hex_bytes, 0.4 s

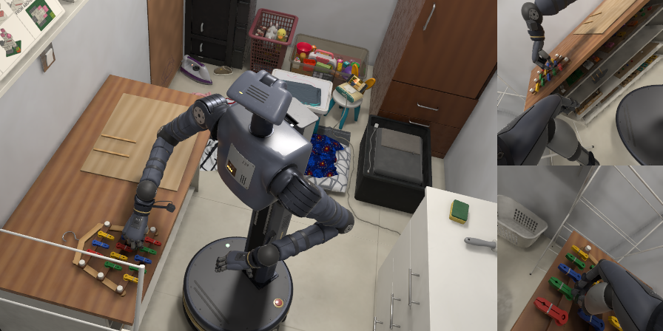R -224 1574 966, 0 100 -2, -31 -1 -95, 0, tips 14 40 124, 23 47 124, 6 49 125, -10 41 60, -22 40 55. L 131 1587 898, 0 100 0, 94 0 -35, 96, tips 15 12 123, 21 -106 124, 4 -106 125, -13 -107 122, -28 -104 102. Base. Camera 1622, 8 74 66, 99 -11 0

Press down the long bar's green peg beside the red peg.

80C8586947A87F9802FFF7F17EF8018008008008008008008008008008008008008008008008008008000008008008008008008008008008008008008008008008007FE8007FD
